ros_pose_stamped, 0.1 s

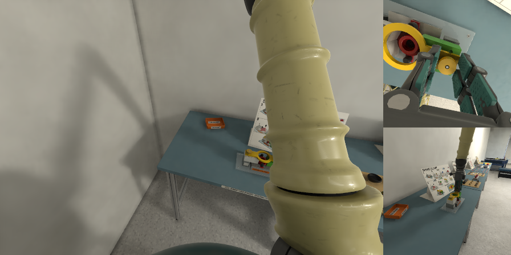R 413 -637 110, 0 0 -100, -62 -78 0, 32. Base. Camera 129 -35 698, 72 -30 -63, -39 -92 0
pose: {position: {x: 0.4130, y: -0.6374, z: 0.1105}, orientation: {x: 0.944, y: -0.331, z: 0.001, w: 0.001}}
gripper: {position: 0.0319}
base: {forward: 0.0000, left: 0.0000, turn_left: 0.000}

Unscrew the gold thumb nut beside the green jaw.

pose: {position: {x: 0.4133, y: -0.6366, z: 0.1088}, orientation: {x: 0.832, y: -0.555, z: 0.001, w: 0.001}}
base: {forward: 0.0001, left: 0.0000, turn_left: 0.000}
